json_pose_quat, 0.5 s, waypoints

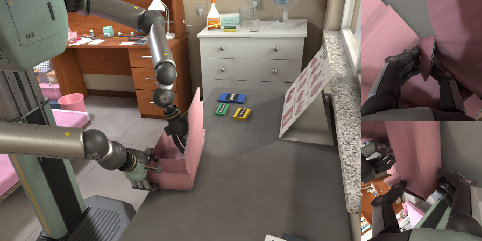R 520 -109 814, 8 66 -75, 2 -75 -66, 67, tips 0 -42 145, 23 41 147, 0 42 146, -23 40 146. L 589 77 782, 35 2 -94, 72 -65 25, 0, tips 0 5 143, 23 -9 146, 0 -11 145, -23 -10 141. Base. Camera 936 -778 1439, -35 80 -49, 93 35 -10
{"right": {"position": [0.520, -0.109, 0.814], "rotation": [0.351, -0.936, 0.004, -0.040], "gripper": 0.067, "thumb": [0.000, -0.042, 0.145], "index": [0.023, 0.041, 0.147], "middle": [0.000, 0.042, 0.146], "ring": [-0.023, 0.040, 0.146]}, "left": {"position": [0.589, 0.077, 0.782], "rotation": [0.064, 0.892, 0.416, 0.164], "gripper": 0.000, "thumb": [0.000, 0.005, 0.143], "index": [0.023, -0.009, 0.146], "middle": [0.000, -0.011, 0.145], "ring": [-0.023, -0.010, 0.141]}, "base": [0.000, 0.000, 0.000]}

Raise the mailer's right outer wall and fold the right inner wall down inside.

{"right": {"position": [0.526, -0.105, 0.812], "rotation": [0.366, -0.929, -0.014, -0.044], "gripper": 0.052, "thumb": [0.000, -0.041, 0.145], "middle": [0.000, 0.040, 0.146], "ring": [-0.023, 0.041, 0.146]}, "left": {"position": [0.585, 0.074, 0.772], "rotation": [0.065, 0.896, 0.411, 0.158], "thumb": [0.000, -0.017, 0.129], "index": [0.023, 0.005, 0.140], "middle": [0.000, 0.000, 0.141], "ring": [-0.023, -0.013, 0.144]}}
